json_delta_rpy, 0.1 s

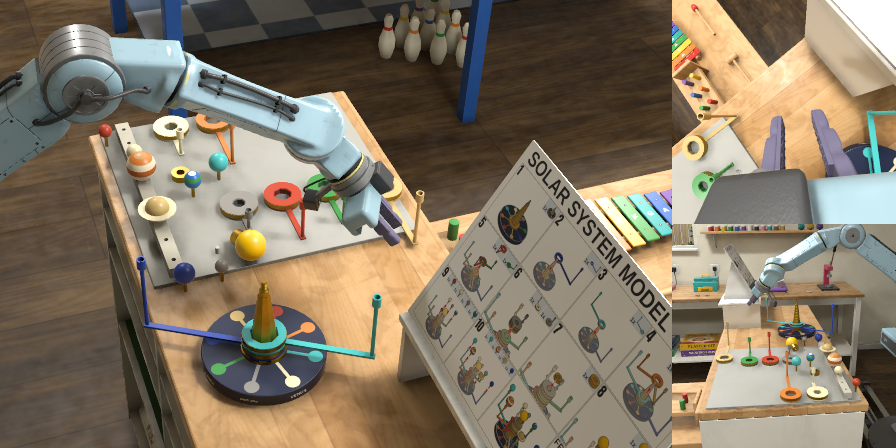R 791 -116 170, 56 -30 -77, -46 -89 0, 28. Base. Camera 239 -1226 1236, 29 70 -66, 94 -35 4

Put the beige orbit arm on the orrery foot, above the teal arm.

{"arm": {"position": {"x": 9.2, "y": 18.5, "z": -3.4}, "rotation": {"roll": -0.1, "pitch": -0.2, "yaw": 5.9}}}
